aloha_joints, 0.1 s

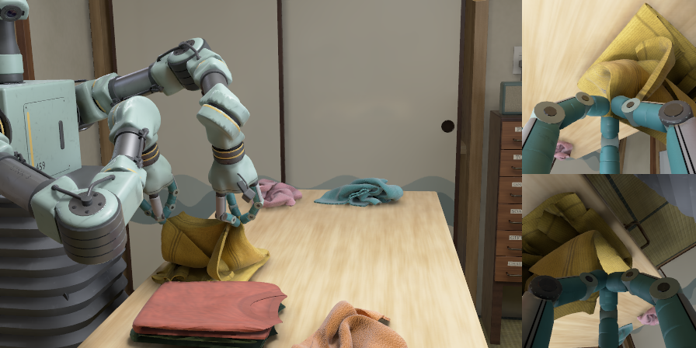R joints 68 25 -60 134 -133 112 133, 341 2 951, 0 45 -89, -38 83 42, 0, tips 0 -10 144, 5 2 142, -6 3 143. L joints 110 -8 -118 72 -104 111 -84, 509 -3 951, 0 40 -92, -47 -81 -35, 3, tips 0 11 143, 8 -3 142, -8 -4 142. Torso joints 323. Base. Camera 799 -1190 1290, -20 96 -20, 98 19 -3
[1.918, -0.134, -2.068, 1.251, -1.814, 1.930, -1.458, 0.02, 0.000, 0.011, 0.143, 0.008, -0.003, 0.142, -0.008, -0.004, 0.142, 1.192, 0.444, -1.051, 2.335, -2.329, 1.951, 2.317, 0.00, 0.000, -0.010, 0.144, 0.005, 0.002, 0.142, -0.006, 0.003, 0.143, 0.323, 0.000, 0.000, 0.000]

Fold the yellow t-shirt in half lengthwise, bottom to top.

[1.877, -0.196, -2.102, 1.193, -1.826, 1.934, -1.464, 0.03, 0.000, -0.003, 0.135, -0.011, 0.007, 0.128, 0.012, 0.007, 0.128, 1.085, 0.512, -1.025, 2.366, -2.348, 1.867, 2.290, 0.08, 0.000, 0.007, 0.133, -0.014, -0.007, 0.128, 0.015, -0.009, 0.127, 0.323, 0.000, 0.000, 0.000]
